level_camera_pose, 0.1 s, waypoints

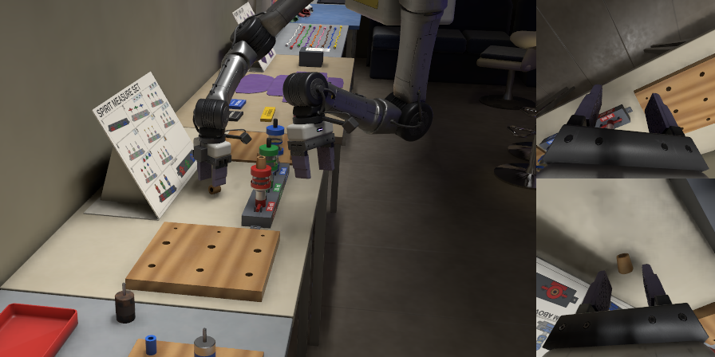R -133 655 1689, -1 100 0, 69 0 -73, 49. L 112 522 1412, 15 98 -15, -71 0 -71, 67. Base. Camera 701, 1 36 93, 100 -2 0
R467664672499600500569500427049 L528630603515598485429500429067 B500500500

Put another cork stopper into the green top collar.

R469660674500600500568500427047 L528631603
